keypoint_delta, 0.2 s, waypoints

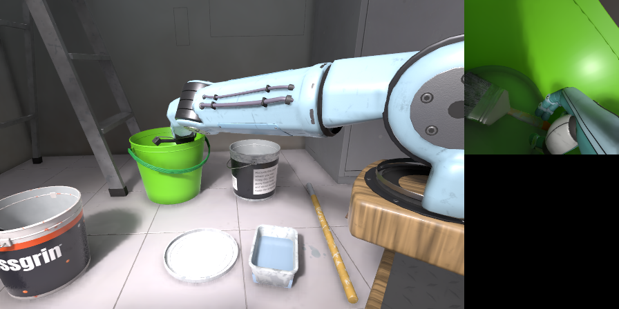R -202 431 1001, 9 99 -4, -22 6 97, 29, tips 15 24 124, 24 68 125, 6 69 125, -10 40 66, -22 39 59. Camera 517, -1 34 94, 100 2 0

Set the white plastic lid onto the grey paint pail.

R499450500499500504501499495t500500501i500500501m500499500r500500500l501501500
